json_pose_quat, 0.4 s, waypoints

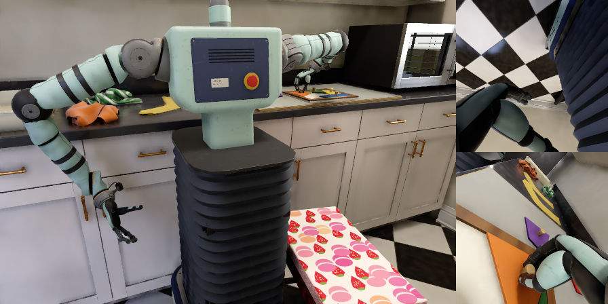R 428 -565 951, 2 5 -100, 37 93 6, 7, tips 13 27 104, 17 48 105, 3 46 105. L -40 306 670, -59 -81 -3, 38 -31 87, 81, tips 13 10 103, 18 -89 104, 3 -89 105. Base. Camera -840 304 1201, 87 -32 -37, -35 -94 0
{"right": {"position": [0.428, -0.565, 0.951], "rotation": [0.002, 0.190, 0.981, 0.028], "gripper": 0.007, "thumb": [0.013, 0.027, 0.104], "index": [0.017, 0.048, 0.105], "middle": [0.003, 0.046, 0.105]}, "left": {"position": [-0.040, 0.306, 0.670], "rotation": [0.586, 0.718, -0.041, -0.374], "gripper": 0.081, "thumb": [0.013, 0.010, 0.103], "index": [0.018, -0.089, 0.104], "middle": [0.003, -0.089, 0.105]}, "base": [0.000, 0.000, 0.000]}

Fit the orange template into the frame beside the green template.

{"right": {"position": [0.429, -0.565, 0.947], "rotation": [0.005, 0.194, 0.981, 0.022], "gripper": 0.000, "thumb": [0.014, 0.034, 0.102], "index": [0.017, 0.044, 0.103], "middle": [0.003, 0.045, 0.104]}, "left": {"position": [-0.040, 0.306, 0.669], "rotation": [0.585, 0.720, -0.044, -0.370]}, "base": [0.000, 0.000, 0.001]}
